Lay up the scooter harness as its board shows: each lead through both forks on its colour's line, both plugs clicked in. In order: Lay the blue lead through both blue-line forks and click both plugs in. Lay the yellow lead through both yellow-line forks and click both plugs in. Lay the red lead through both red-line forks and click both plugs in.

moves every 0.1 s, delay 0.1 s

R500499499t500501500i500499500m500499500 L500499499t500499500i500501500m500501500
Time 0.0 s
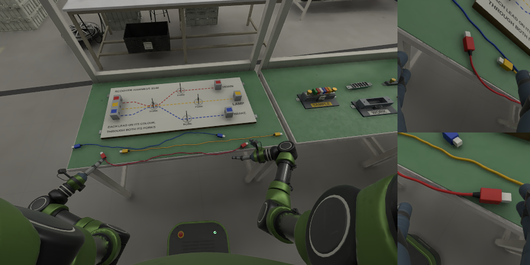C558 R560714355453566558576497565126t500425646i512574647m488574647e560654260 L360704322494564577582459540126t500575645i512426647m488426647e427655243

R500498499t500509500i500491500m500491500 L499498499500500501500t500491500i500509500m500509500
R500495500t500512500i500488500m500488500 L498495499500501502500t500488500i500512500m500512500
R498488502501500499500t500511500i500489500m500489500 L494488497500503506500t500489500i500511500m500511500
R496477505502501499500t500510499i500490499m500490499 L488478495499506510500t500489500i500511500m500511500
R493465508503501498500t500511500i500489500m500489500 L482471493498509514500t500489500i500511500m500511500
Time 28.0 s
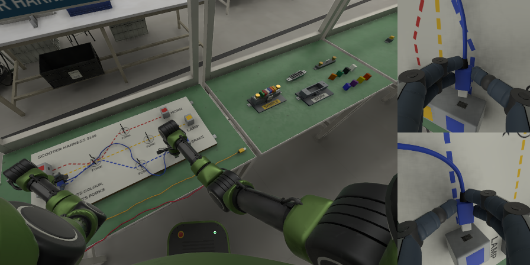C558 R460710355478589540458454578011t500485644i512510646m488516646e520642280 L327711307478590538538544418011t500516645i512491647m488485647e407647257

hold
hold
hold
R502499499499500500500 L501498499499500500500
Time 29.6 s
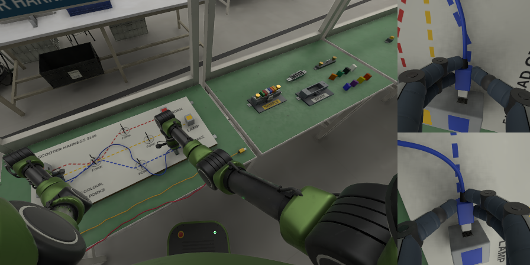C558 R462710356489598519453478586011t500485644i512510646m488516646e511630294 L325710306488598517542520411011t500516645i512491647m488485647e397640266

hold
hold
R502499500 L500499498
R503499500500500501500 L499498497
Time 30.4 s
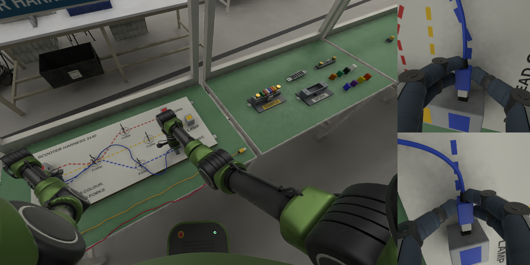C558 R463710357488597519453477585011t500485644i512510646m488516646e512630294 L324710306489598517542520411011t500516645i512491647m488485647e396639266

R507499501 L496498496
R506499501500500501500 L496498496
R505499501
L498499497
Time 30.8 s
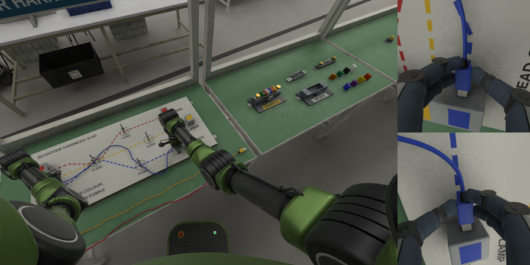C558 R464710357487597519453477585011t500485644i512510646m488516646e514631294 L322710305489598518542520411011t500516644i512491647m488485647e395638266

L499499498
R502499500
hold
hold
R503499501 L499499498
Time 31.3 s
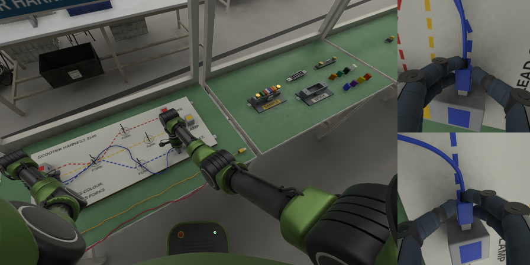C558 R465710358486597519453477585011t500485644i512510646m488516646e514631294 L322710305489598518542520411011t500516644i512491647m488485647e394638266

R505499501 L497499497
R508499503 L495499496
R510499504 L492498494
R513499505 L491499493
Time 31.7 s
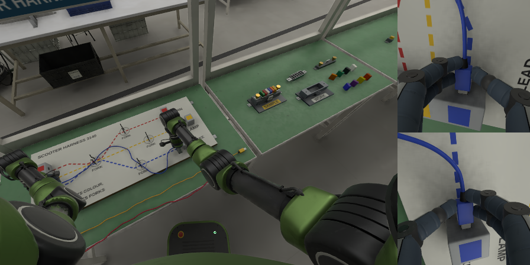C558 R465710358486597519453477585011t500485644i512510646m488516646e514631294 L321710304489598518542520411011t500516644i512491647m488485647e393637266

R513499506 L490499493500499500500
R512499505 L490499494
hold
R507500503 L497499497
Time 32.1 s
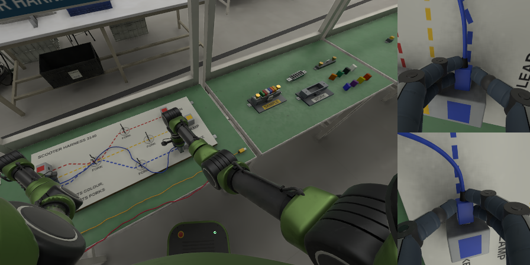C558 R467710359486597518453477585011t500485644i512510646m488517646e515632295 L319710303491598518542520411011t500515644i512491647m488485647e391636267

R502499500 L500499499
R499499499 L502499500
R498499498 L503499500
hold
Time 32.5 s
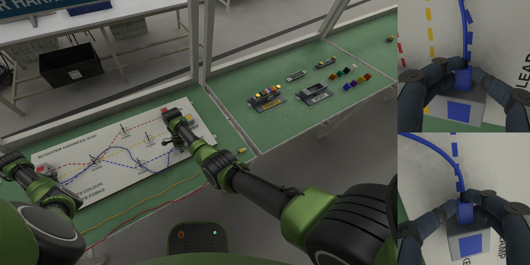C558 R467710359486597519453477585011t500485644i512510646m488517646e515632295 L319710303490598518542520412011t500515644i512491647m488484647e391636266

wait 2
R500499499 L501499500m500518493
R501499500t500512495i500491495m500489495 L500499499t500486494i500511495m500512495
Rt500500499i500504499m500499499 Lt500499499i500497498m500501498
Rt500491502i500513500m500506500 Lt500508501i500487500m500493500
Rt500490502i500514501m500507500 Lt500510501i500485500m500492500
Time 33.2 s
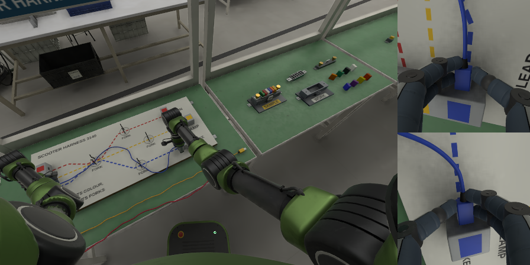C558 R467710359487597519453477585011t500485644i512510646m488517646e515631295 L319710303490598517542520412011t500516644i512490647m488484647e392636266

R501498499t500490502i500512501m500507500 L501497499t500510501i500485500m500492500
R500496498501500500500t500495501i500505500m500504500 L502495499501500501500t500505501i500492500m500496500
R500492497503500501500t500499500m500501500 L504491499503500501500t500501500i500498500m500499500
R500485496508501503500 L505485499507499503500
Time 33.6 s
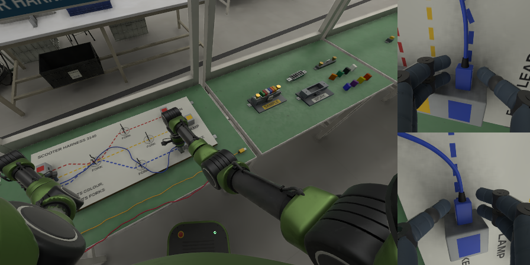C558 R467710359487597519453477585032t500474646i512524647m488524646e516632294 L320710303489598518542521412033t500526645i512475646m488476647e392637266

R501480494512502505500 L506480498512498505500t500499500i500502500
R506477491516502507500 L509477496515498506500
R514478487518503508500 L512477493516498506500i500501500
R530483481516503507500 L517482489513500505500
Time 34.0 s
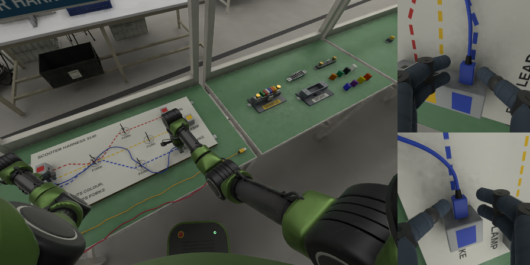C558 R467705358483594530455466583032t500475645i512523646m488524646e520639286 L321705303485595527543531415032t500525645i512476646m488476647e398642261

R544488477512504506500 L521487485510502504500
R556493473508504504500 L524493482506503502500
R563496471506504503500 L526496480504504501500
R566498470504504501500 L526498479503504501500
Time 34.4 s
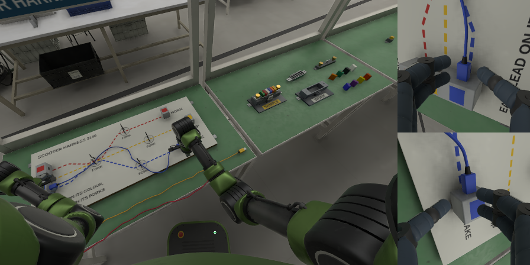C558 R478700353478587544461451578032t500475645i512523646m488524646e533650271 L326700300481590539540543419031t500525645i512476646m488476647e407648254

R567499470503504501500 L527498479503505501500
R567499469502505501500 L527499478502505501500
R567499469502505500500 L527499478502505501500
R567499469502505500500 L527499478501505501500
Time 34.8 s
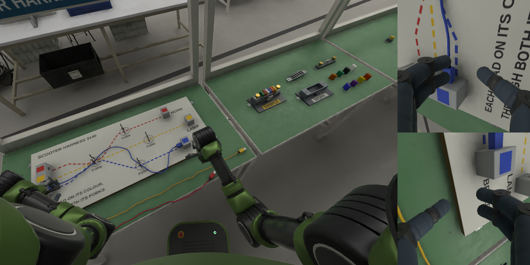C558 R498700344478585548466447578032t500475645i512523646m488524646e545655255 L334700294482589543536546419031t500525645i512476646m488476647e416652249

R567499470502504500500 L527498478501504500500
R567499470501504500500 L527498478501504500500
R567499470501504500500 L527499478501504500500
R566499470500505500500 L527499478501505500500
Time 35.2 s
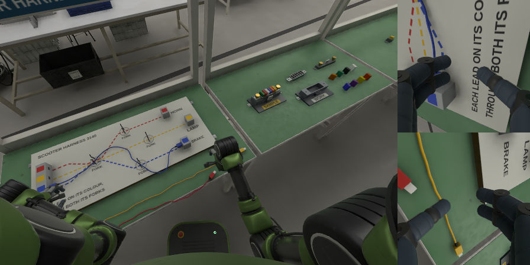C558 R520700335480584551470446578032t500475645i512523646m488524646e553656239 L342699287483588545531548418031t500525645i512476646m488476647e425654244

R566499469500505499500 L527499478501505501500
R566499469499505499500 L527499478501505501500
R567499469499505499500 L527499479501505500500
R567499470498505499500 L526498479501504500500
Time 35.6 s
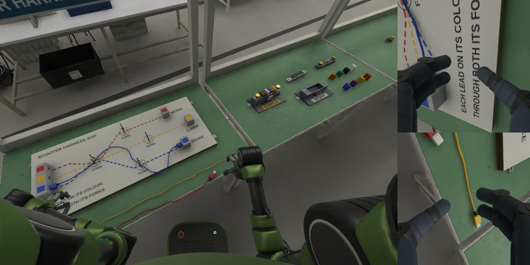C558 R541699325482584551474446580032t500475645i512523646m488524646e553654225 L350699281485587547527549417031t500525645i512476646m488476647e434656240

R566499470498505499500 L526499479500504500500
R565499470497505498500 L526499478499504500500
R563499469497505498500 L527499478498505500500
R560499467496505498500 L527498478497505500500
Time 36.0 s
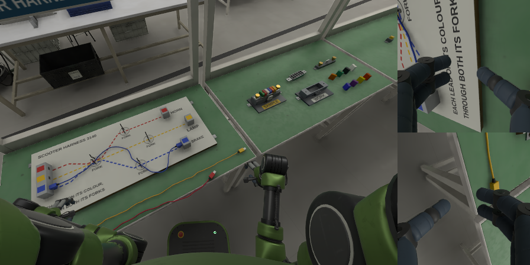C558 R562699316485585551478447582032t500475645i512523646m488524646e545653219 L359699274488587548523549416031t500525645i512476646m488476647e443656237

R556499465494505497500 L528498479495505500500
R553499464494505497500 L528498479493505500500
R551499463493505497500 L528499479491504500500
R550499463494505497500 L528499479490505500500
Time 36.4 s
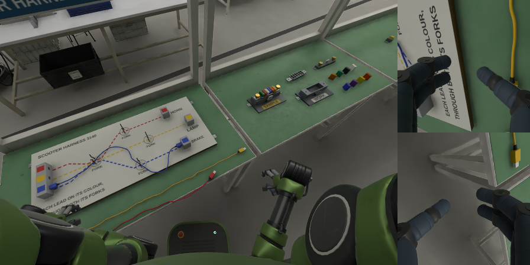C558 R580699306490588547481452585032t500475645i512523646m488524646e538652222 L367699267490589544518545413031t500525645i512476646m488476647e451655235

R549500463494505497500 L527498479490505500500
R546500465495504497500 L526498480491504500500
R542500469495504497500 L524499482492504500500
R533499476 L518499486494503500500
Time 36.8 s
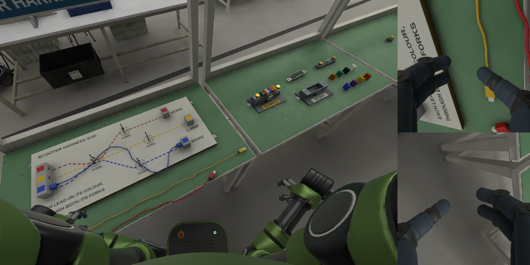C558 R595699294494590542484457589032t500475645i512523646m488524646e534653227 L376698261492593535513536408031t500525645i512476646m488476647e459654232

R522499484498502498500 L512500491496502499500
R512499491 L506500495
R505500496499501499500
L500500499499500500500
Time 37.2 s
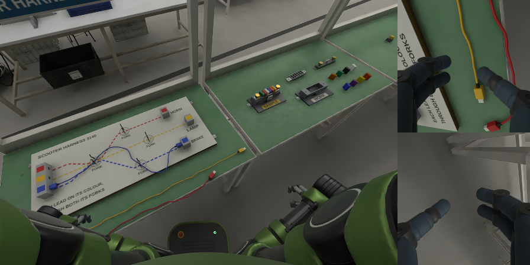C558 R604698288497592540485460590032t500475645i512523646m488524646e534654231 L380698257493595530511531405031t500525645i512476646m488476647e463653231

R500500499
hold
hold
hold
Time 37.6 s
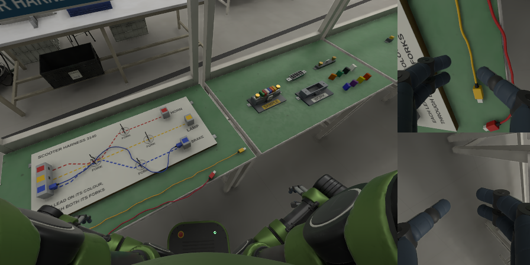C558 R604699287497592539486461591032t500475645i512523646m488524646e534654231 L381698257493595529511530405031t500525645i512476646m488476647e463653231

hold
hold
R499499500 L499500499
hold
hold
R500500499
R500500499 L500500500
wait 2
